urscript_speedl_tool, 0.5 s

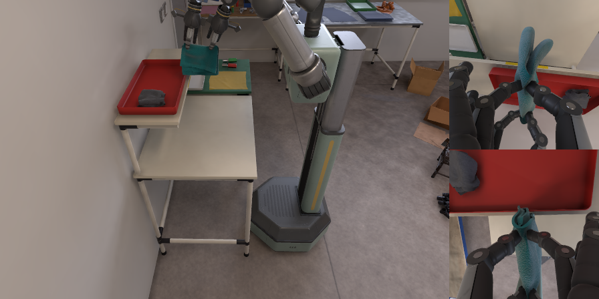R -181 533 1315, -27 95 -14, -1 14 99, 3, tips 0 -12 144, 23 89 140, 0 9 146, -23 87 142. L -73 536 1313, -37 92 13, -8 11 -99, 1, tips 0 12 143, 23 -78 145, 0 -8 146, -23 -77 145. Base. Camera 1039, -2 67 74, 100 2 0

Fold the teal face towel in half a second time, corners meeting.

speedl(in_tool([-0.180, 0.141, 0.122, -0.24, -0.11, 0.01]), a=5) # right
rq_move(255) # right
set_thumb([0.000, 0.000, 0.000]) # right
set_index([0.000, 0.000, 0.000]) # right
set_middle([0.000, 0.000, 0.000]) # right
set_ring([0.000, 0.000, 0.000]) # right
speedl(in_tool([0.196, -0.107, 0.132, 0.21, 0.11, -0.03]), a=5) # left
rq_move(255) # left
set_thumb([0.000, 0.000, 0.000]) # left
set_index([0.000, 0.000, 0.000]) # left
set_middle([0.000, 0.000, 0.000]) # left
set_ring([0.000, 0.000, 0.000]) # left
set_base([0.000, 0.000, 0.000])
